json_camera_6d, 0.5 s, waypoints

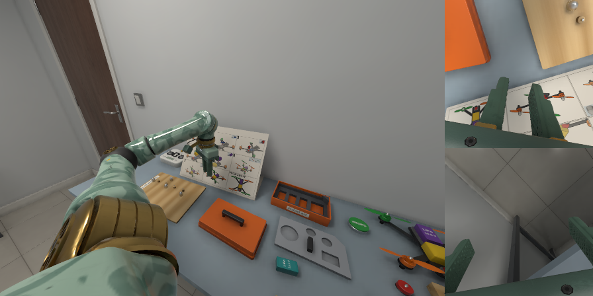R 439 448 -86, 0 90 44, -50 -38 78, 110. L -61 97 621, 0 90 44, -54 -37 76, 25. Base. Head 60 26. Camera 501, 0 -90 -44
{"right": {"position": [0.439, 0.448, -0.086], "rotation": [-0.864, 0.223, -0.452, -0.504, -0.377, 0.777], "gripper": 0.110}, "left": {"position": [-0.061, 0.097, 0.621], "rotation": [-0.845, 0.236, -0.480, -0.535, -0.372, 0.759], "gripper": 0.025}, "base": [0.000, 0.000, 0.000], "head": [1.044, 0.458]}

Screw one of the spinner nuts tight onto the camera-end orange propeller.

{"right": {"position": [0.440, 0.449, -0.086], "rotation": [-0.864, 0.223, -0.452, -0.504, -0.379, 0.776], "gripper": 0.110}, "left": {"position": [-0.060, 0.097, 0.620], "rotation": [-0.845, 0.234, -0.481, -0.535, -0.374, 0.757], "gripper": 0.025}, "base": [-0.037, 0.014, 0.134], "head": [1.043, 0.458]}
